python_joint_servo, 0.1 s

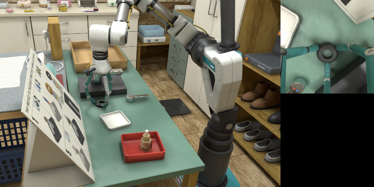R joints 142 26 -119 116 119 -69 146, 558 -47 11, 0 0 -100, 32 -95 0, 48, tips 0 -30 199, 26 15 199, -27 15 199. Torso joints 182. Base. Camera 597 908 585, -18 -86 -48, -98 18 5
arm.servo_j([2.479, 0.450, -2.077, 2.017, 2.074, -1.197, 2.554])
arm.gripper.move(0.048)
arm.move_thumb(0.000, -0.030, 0.199)
arm.move_index(0.026, 0.015, 0.199)
arm.move_middle(-0.027, 0.015, 0.199)
torso.move(0.182)
base.move(0.000, 0.000, 0.000)

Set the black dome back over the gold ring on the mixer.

arm.servo_j([2.514, 0.454, -2.055, 1.998, 2.121, -1.236, 2.527])
arm.gripper.move(0.033)
arm.move_thumb(0.000, -0.015, 0.195)
arm.move_index(0.006, 0.004, 0.193)
arm.move_middle(-0.006, 0.004, 0.193)
